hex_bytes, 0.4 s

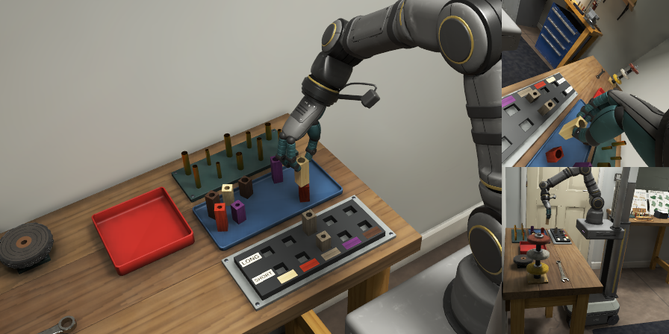R 28 719 812, 1 100 0, -85 1 -53, 14, tips 13 26 104, 20 52 105, 6 53 105. Base. Camera 1673, -6 67 74, 100 8 0

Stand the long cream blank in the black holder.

9EEC1D98180C7F985AFFD800800800800800800800800800800800800
